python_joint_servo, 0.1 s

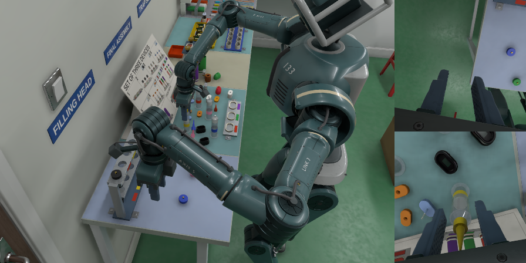R joints 91 32 -114 96 -91 67 -111, 458 -137 93, -1 0 -100, 9 100 0, 40. L joints 100 75 -83 99 95 -106 20, 418 418 325, 1 0 -100, -9 -100 0, 32. Torso joints 449. Base. Camera 244 899 991, 12 -72 -69, -99 -16 0
right.servo_j([1.582, 0.558, -1.982, 1.677, -1.597, 1.170, -1.936])
right.gripper.move(0.040)
left.servo_j([1.751, 1.306, -1.440, 1.735, 1.663, -1.855, 0.354])
left.gripper.move(0.032)
torso.move(0.449)
base.move(0.000, 0.000, 0.000)

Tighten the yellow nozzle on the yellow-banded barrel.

right.servo_j([1.557, 0.554, -1.992, 1.669, -1.627, 1.143, -1.926])
right.gripper.move(0.015)
left.servo_j([1.751, 1.306, -1.440, 1.736, 1.663, -1.854, 0.354])
